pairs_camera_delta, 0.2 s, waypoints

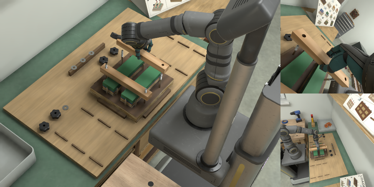R 7 -150 1603, -8 63 77, 59 -59 55, 26, tips 13 21 104, 17 59 105, 4 59 105. Base. Camera 1326, 6 -63 -78

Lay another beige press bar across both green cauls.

position x=+0 y=+8 z=+10 rotation rx=+0.3 ry=+0.3 rz=+0.0 grip=-15 thumb thumb_x=+0 thumb_y=+10 thumb_z=-2 index index_x=+1 index_y=-5 index_z=-2 middle middle_x=-1 middle_y=-4 middle_z=-2 | base forward=+0 left=+0 turn_left=+0.0
